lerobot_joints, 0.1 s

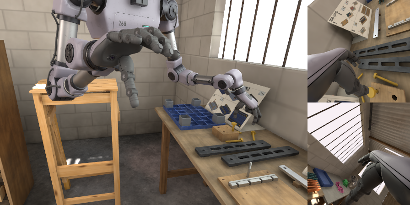R joints -15 10 136 0 -29 0, 484 -289 425, 83 -6 -56, 56 16 81, 96, tips 15 -12 123, 26 105 124, 5 106 125, -16 106 122, -40 102 103. L joints -6 22 101 7 -64 13, 436 427 135, -9 13 -99, -99 -16 7, 72, tips 15 -3 124, 24 -90 126, 5 -91 125, -11 -40 66, -27 -38 59. Torso joints 643. Base. Camera 709 -500 482, -68 67 -31, 70 72 3
{"right_j1.pos": -14.6, "right_j2.pos": 9.8, "right_j3.pos": 135.9, "right_j4.pos": 0.1, "right_j5.pos": -28.7, "right_j6.pos": -0.2, "right_grip.pos": 100, "right_thumb_x.pos": 15.0, "right_thumb_y.pos": -12.0, "right_thumb_z.pos": 123.1, "right_index_x.pos": 25.9, "right_index_y.pos": 105.5, "right_index_z.pos": 124.4, "right_middle_x.pos": 5.0, "right_middle_y.pos": 106.3, "right_middle_z.pos": 125.3, "right_ring_x.pos": -16.1, "right_ring_y.pos": 106.2, "right_ring_z.pos": 121.7, "right_little_x.pos": -39.7, "right_little_y.pos": 102.1, "right_little_z.pos": 103.2, "left_j1.pos": -6.1, "left_j2.pos": 22.1, "left_j3.pos": 101.4, "left_j4.pos": 7.0, "left_j5.pos": -64.2, "left_j6.pos": 13.2, "left_grip.pos": 75, "left_thumb_x.pos": 14.7, "left_thumb_y.pos": -3.1, "left_thumb_z.pos": 124.2, "left_index_x.pos": 24.4, "left_index_y.pos": -90.1, "left_index_z.pos": 125.6, "left_middle_x.pos": 5.0, "left_middle_y.pos": -90.5, "left_middle_z.pos": 125.5, "left_ring_x.pos": -11.3, "left_ring_y.pos": -40.1, "left_ring_z.pos": 65.9, "left_little_x.pos": -27.0, "left_little_y.pos": -37.5, "left_little_z.pos": 59.2, "t1.pos": 643.4, "forward.pos": 0.0, "left.pos": 0.0, "turn_left.pos": 0.0}

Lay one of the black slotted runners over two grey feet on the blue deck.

{"right_j1.pos": -14.6, "right_j2.pos": 10.0, "right_j3.pos": 135.9, "right_j4.pos": 0.2, "right_j5.pos": -28.6, "right_j6.pos": 0.0, "right_grip.pos": 100, "right_thumb_x.pos": 15.0, "right_thumb_y.pos": -11.9, "right_thumb_z.pos": 123.1, "right_index_x.pos": 25.9, "right_index_y.pos": 105.4, "right_index_z.pos": 124.4, "right_middle_x.pos": 5.0, "right_middle_y.pos": 106.2, "right_middle_z.pos": 125.3, "right_ring_x.pos": -16.1, "right_ring_y.pos": 106.2, "right_ring_z.pos": 121.8, "right_little_x.pos": -39.7, "right_little_y.pos": 102.0, "right_little_z.pos": 103.2, "left_j1.pos": 1.4, "left_j2.pos": 19.1, "left_j3.pos": 94.0, "left_j4.pos": 15.8, "left_j5.pos": -61.2, "left_j6.pos": -3.0, "left_grip.pos": 75, "left_thumb_x.pos": 14.7, "left_thumb_y.pos": -3.5, "left_thumb_z.pos": 124.3, "left_index_x.pos": 24.7, "left_index_y.pos": -90.9, "left_index_z.pos": 125.6, "left_middle_x.pos": 5.0, "left_middle_y.pos": -89.8, "left_middle_z.pos": 125.5, "left_ring_x.pos": -11.5, "left_ring_y.pos": -40.5, "left_ring_z.pos": 65.6, "left_little_x.pos": -27.4, "left_little_y.pos": -37.9, "left_little_z.pos": 59.5, "t1.pos": 643.4, "forward.pos": -0.1, "left.pos": 0.0, "turn_left.pos": 0.0}
